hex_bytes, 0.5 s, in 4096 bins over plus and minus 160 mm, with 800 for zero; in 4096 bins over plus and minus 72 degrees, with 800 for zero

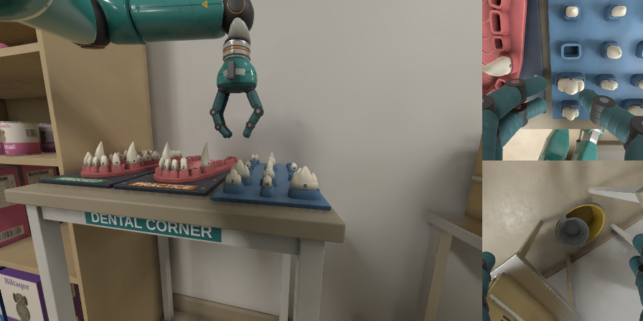R 293 -107 92, 0 100 0, -70 0 72, 126, tips 0 -75 146, 12 74 147, -12 74 147. L -10 -14 377, 0 100 1, 96 1 -27, 29, tips 0 24 145, 12 -23 147, -12 -23 146. Base. Head 46 8. Camera 89, 0 14 99, 100 0 0

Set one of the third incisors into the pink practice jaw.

800800800800800800000800800800800800800800800800907A338D17F57F5DDEC3F800800800800800800800800800800800800800800
